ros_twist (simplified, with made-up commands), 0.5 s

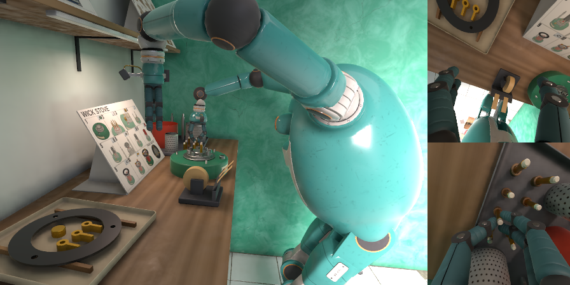R 602 -359 56, 4 7 -100, 80 59 8, 0, tips 0 -9 146, 12 10 148, -12 6 146. L 501 287 263, 1 0 -100, 50 -87 1, 126, tips 0 75 145, 12 -74 147, -12 -74 147. Base. Camera 148 945 386, 26 -94 -24, -96 -27 4

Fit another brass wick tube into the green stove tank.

right_twist: {linear: {x: -0.016, y: 0.060, z: 0.120}, angular: {x: 0.00, y: -0.01, z: 0.23}}
right_gripper: {position: 0.000}
right_thumb: {thumb_x: 0.000, thumb_y: -0.002, thumb_z: 0.000}
right_index: {index_x: 0.000, index_y: 0.000, index_z: 0.000}
right_middle: {middle_x: 0.000, middle_y: 0.000, middle_z: 0.000}
left_twist: {linear: {x: 0.000, y: 0.000, z: 0.000}, angular: {x: 0.00, y: 0.00, z: 0.00}}
left_gripper: {position: 0.126}
left_thumb: {thumb_x: 0.000, thumb_y: 0.000, thumb_z: 0.000}
left_index: {index_x: 0.000, index_y: 0.000, index_z: 0.000}
left_middle: {middle_x: 0.000, middle_y: 0.000, middle_z: 0.000}
cmd_vel: {linear: {x: 0.000, y: 0.000}, angular: {z: 0.000}}
